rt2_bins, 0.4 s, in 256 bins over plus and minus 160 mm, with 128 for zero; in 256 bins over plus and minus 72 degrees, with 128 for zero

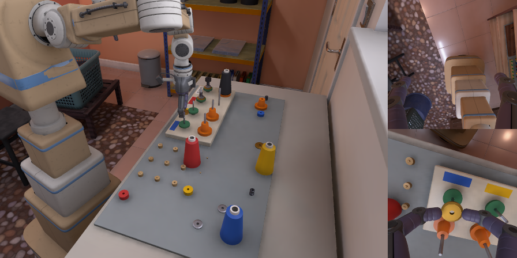R 248 -486 956, 0 0 -100, 88 47 0, 27, tips 0 -23 130, 0 21 131. L 454 134 1057, 0 0 -100, 0 -100 0, 126, tips 0 75 146, 0 -74 147. Base. Camera -383 -971 1480, 66 46 -60, 57 -82 0

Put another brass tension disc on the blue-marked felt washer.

0 128 129 118 128 128 128 230 128 128 128 128 128 128 128 128 128 128 128 128 0 128 128 128 128 128 128 128 128 128
